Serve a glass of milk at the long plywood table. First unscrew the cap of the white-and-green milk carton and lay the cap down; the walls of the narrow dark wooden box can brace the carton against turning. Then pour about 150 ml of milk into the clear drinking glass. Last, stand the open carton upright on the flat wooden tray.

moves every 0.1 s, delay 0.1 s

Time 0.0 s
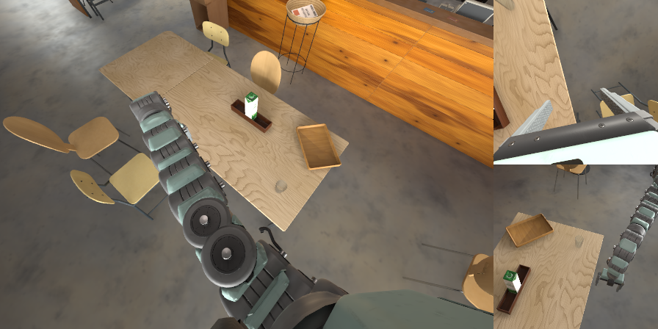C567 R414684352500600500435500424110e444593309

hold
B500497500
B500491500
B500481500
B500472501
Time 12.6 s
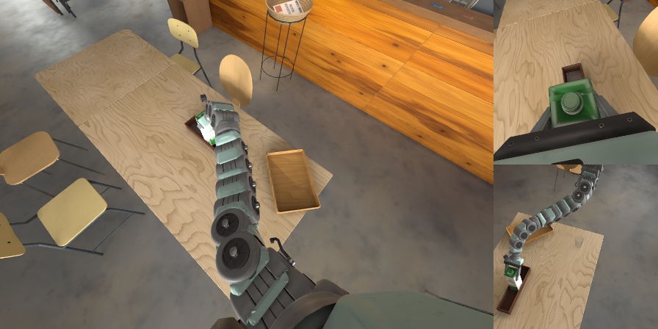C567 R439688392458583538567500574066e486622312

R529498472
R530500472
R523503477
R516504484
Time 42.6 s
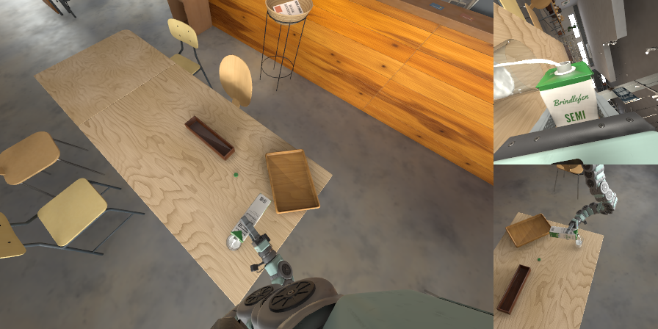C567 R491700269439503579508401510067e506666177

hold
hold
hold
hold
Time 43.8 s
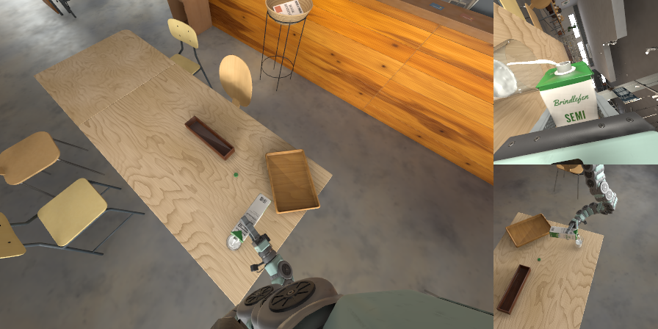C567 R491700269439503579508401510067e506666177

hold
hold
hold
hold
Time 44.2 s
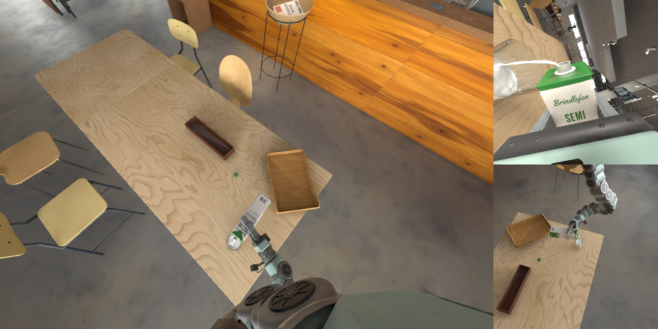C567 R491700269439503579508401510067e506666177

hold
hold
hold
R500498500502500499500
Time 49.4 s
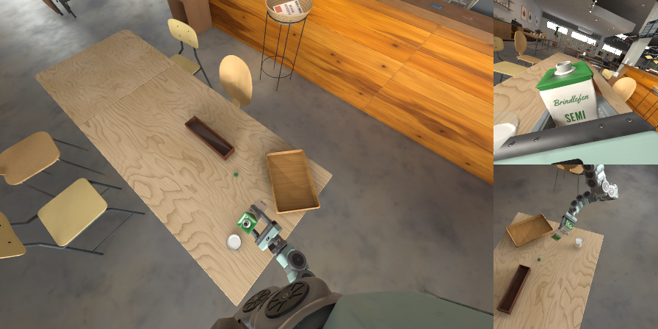C567 R499689276434522572555449566067e528651174

R538496537493508507500
R539495538494507507500
R539495538494507507500
R539495539494508507500
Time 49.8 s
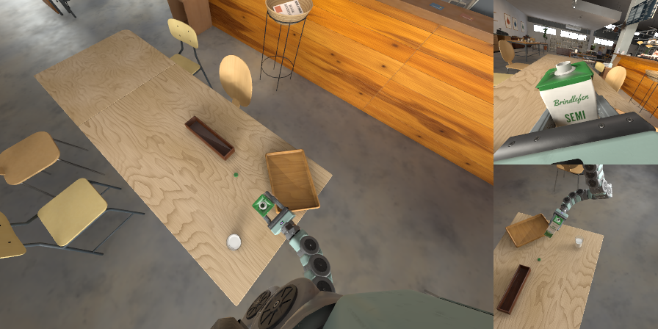C567 R514687292438522575566464565067e542655184

R539495538494508507500
R538495537493508507500
R539494538493508507500
R539495538494508507500
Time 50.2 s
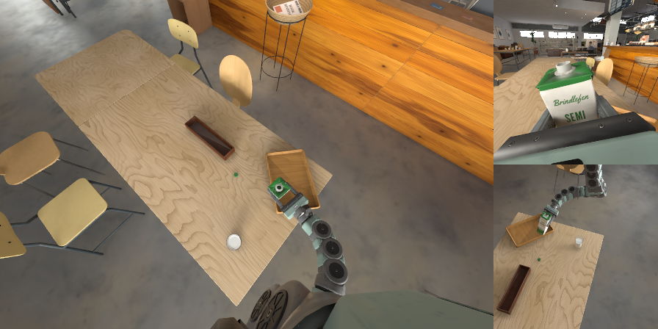C567 R530685308443524579576479562067e555657196

R540496538495508508500
R538496538495508507500
R536500535495507506500
R532504531496506504500
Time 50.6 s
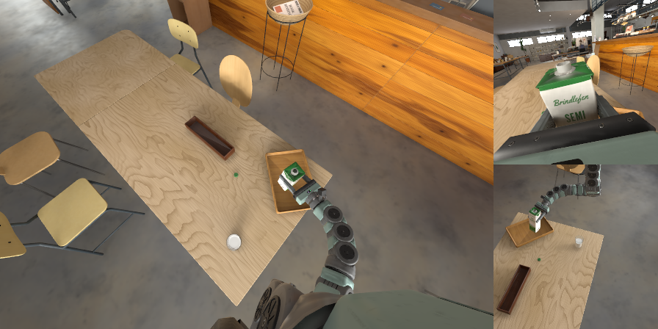C567 R546684323448524582583493555067e565657210

R526509524497505503500
R519510518
R511510511
R507507506
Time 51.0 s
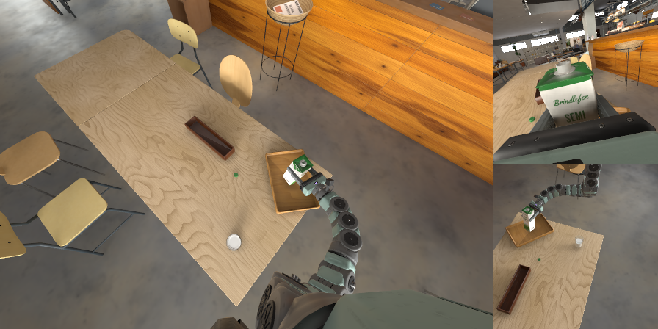C567 R555688333451525583586499551067e570659221

hold
hold
R500499500499500501500
hold
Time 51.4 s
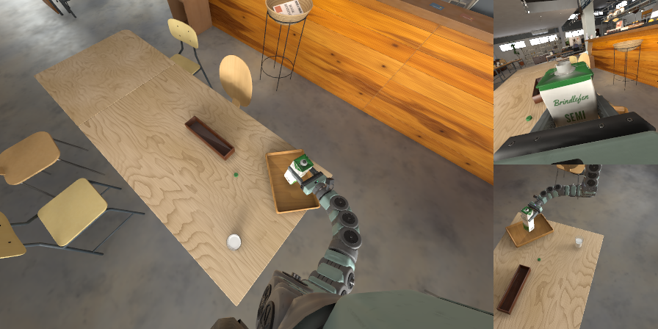C567 R556689334451525583586498551067e570660223

hold
R500503500
R500508500
R501512501
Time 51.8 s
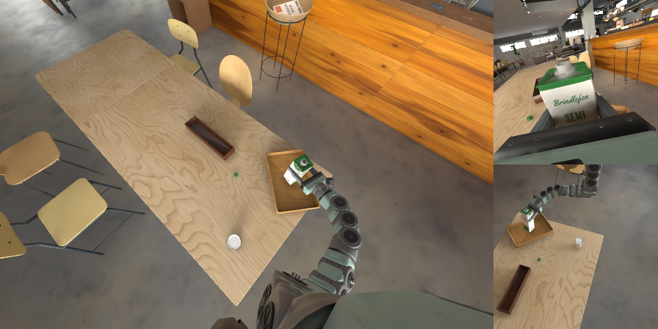C567 R556690334451525583586500551067e570660223

R501513501
R501510500
R500505500
R500502500
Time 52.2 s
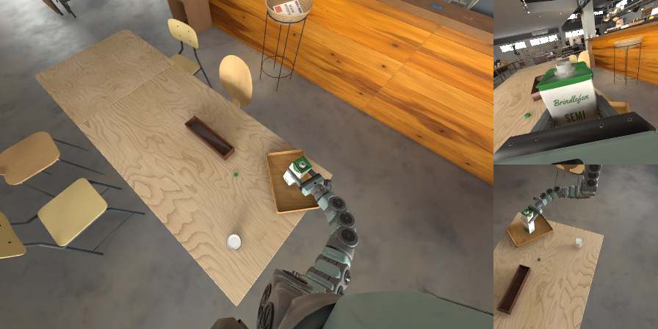C567 R556695334451525583586500551067e569663224

hold
hold
R500502500500500500533
hold
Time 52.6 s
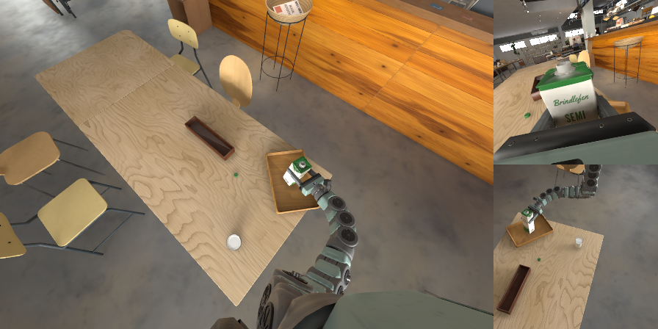C567 R556695334451526583586500551067e569662224

R500502499
hold
hold
hold
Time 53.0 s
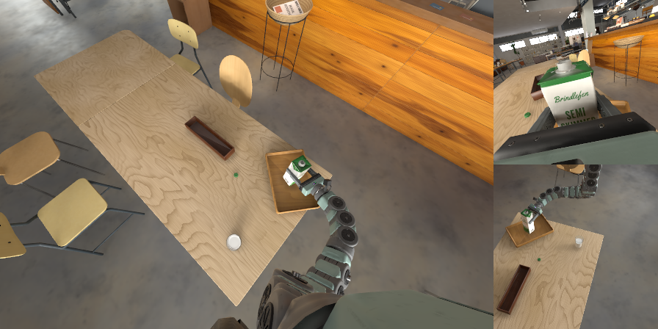C567 R556696334451526583586500551077e569662225

hold
hold
hold
hold
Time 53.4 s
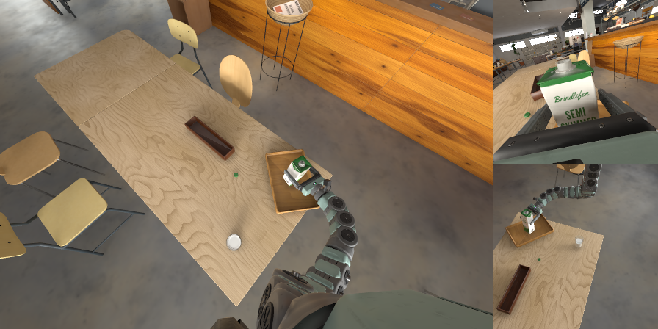C567 R556696334451526583586500551100e569663225

R501499498500500500510
R504498493
R509496484
R515493475
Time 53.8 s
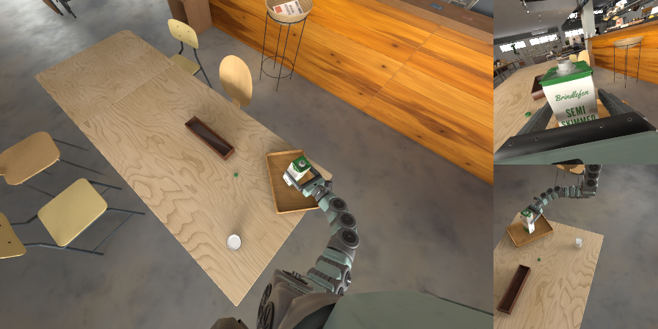C567 R557695332451526583586500551100e569662223

R519490467
R522488462
R523488460
R524487461e509485473
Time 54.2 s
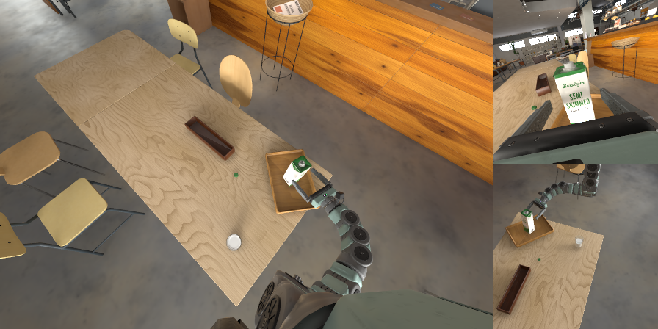C567 R566691317451526583586500550110e571659213

R519489468e508487479
R514492478
R507495488
R504498495
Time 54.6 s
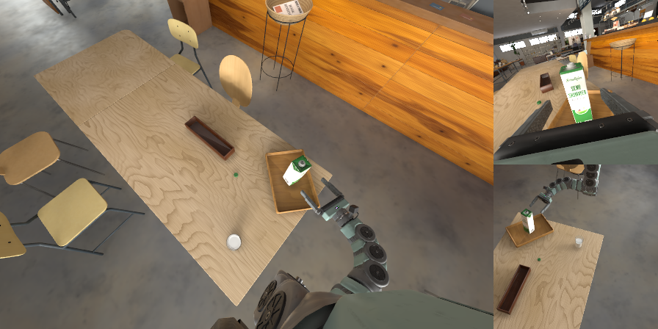C567 R573687305451526583586500551110e574654204

hold
hold
hold
hold
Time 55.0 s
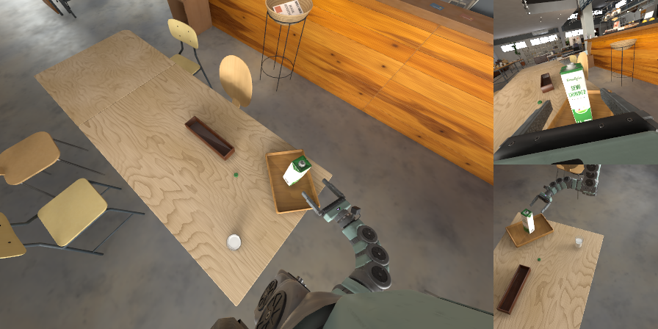C567 R573687305451526583586500551110e575653203

hold
hold
hold
hold
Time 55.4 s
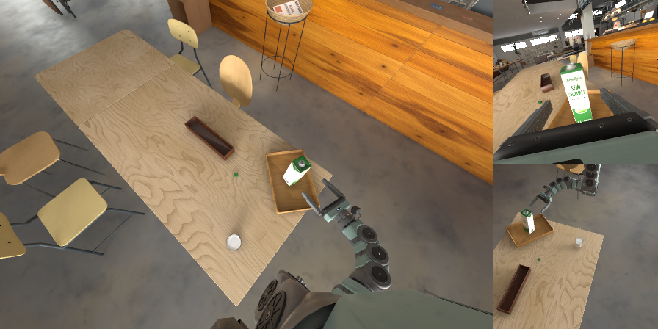C567 R573687305451526583586500551110e575654203

hold
hold
hold
hold
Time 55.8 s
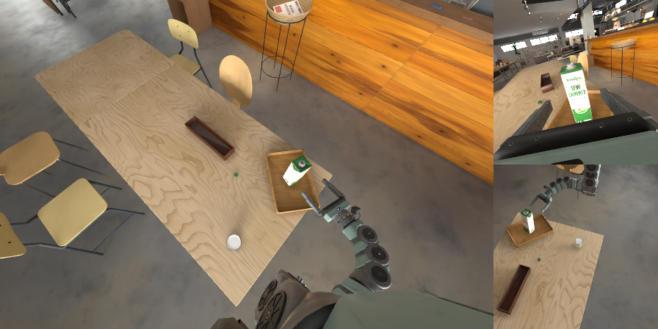C567 R573687305451526583586500551110e575654203

hold
hold
hold
hold
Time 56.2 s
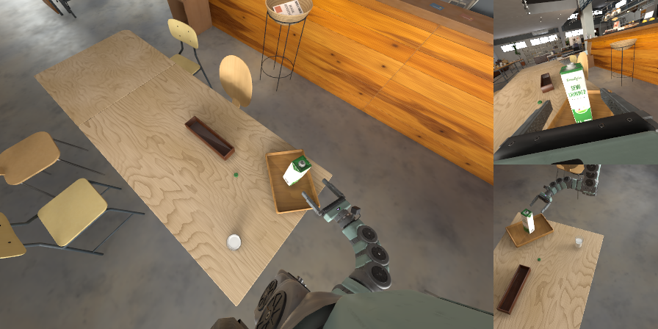C567 R573687305451526583586500551110e575654203

done
